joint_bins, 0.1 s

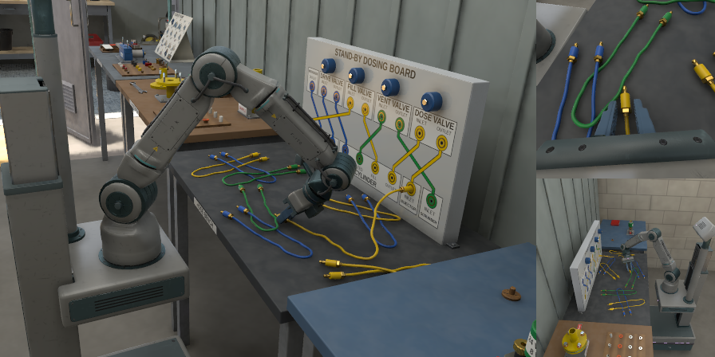R joints 35 29 2 104 23 82 -152, 427 -137 17, -22 62 -75, 94 33 0, 25. Torso joints 331. Base. Camera -189 -1175 604, 44 82 -37, 89 -46 4

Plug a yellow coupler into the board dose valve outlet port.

128 128 128 128 128 128 128 0 128 128 128 128
